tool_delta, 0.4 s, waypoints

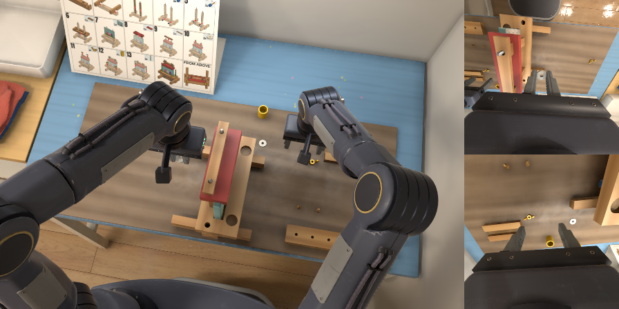R 163 1048 411, -1 100 0, -98 -1 20, 68. L -116 878 323, -1 100 1, -98 -1 18, 17. Base. Camera 1166, -1 94 35, 100 1 0

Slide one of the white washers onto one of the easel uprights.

R500500500500500500500 L522430470500500500483 B500500500
